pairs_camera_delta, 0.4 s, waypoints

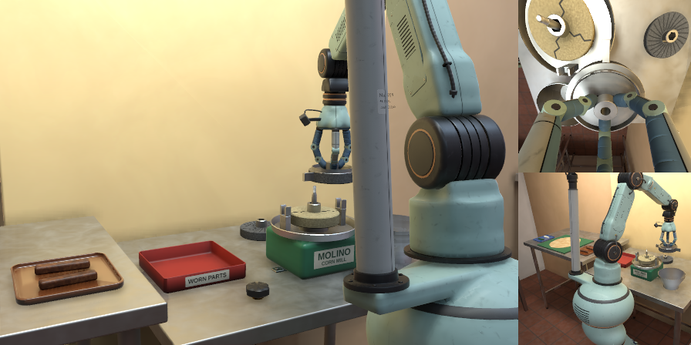R 187 -22 1311, -1 99 17, 2 -17 99, 25, tips 0 -19 146, 18 11 146, -18 10 146. Base. Camera 1232, 1 -98 -18

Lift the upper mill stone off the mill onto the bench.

position x=+40 y=+112 z=+107 rotation rx=+0.5 ry=+0.0 rz=-0.1 grip=-15 thumb thumb_x=+0 thumb_y=+28 thumb_z=-16 index index_x=-33 index_y=-20 index_z=-25 middle middle_x=+32 middle_y=-19 middle_z=-24 | base forward=+0 left=+0 turn_left=+0.0
